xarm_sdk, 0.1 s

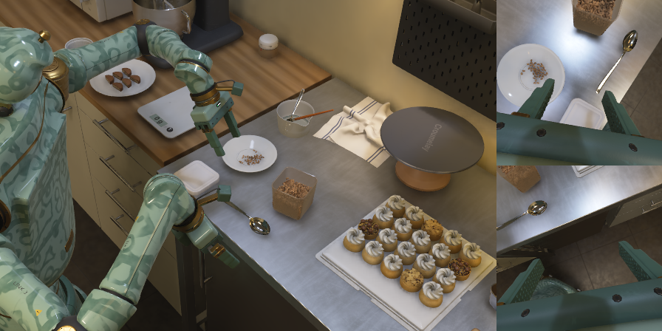R 526 -124 164, 40 29 -87, 58 -81 0, 110. L 510 229 132, 40 -16 -90, -39 -92 0, 70. Camera 639 -1011 1195, -5 74 -68, 100 8 2
right.set_servo_cartesian([525.9, -124.0, 163.7, 179.9, -29.6, 35.7])
right.set_gripper_position(848)
left.set_servo_cartesian([509.6, 228.7, 131.8, -179.9, -25.3, -22.7])
left.set_gripper_position(544)

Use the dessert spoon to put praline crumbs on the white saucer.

finish()
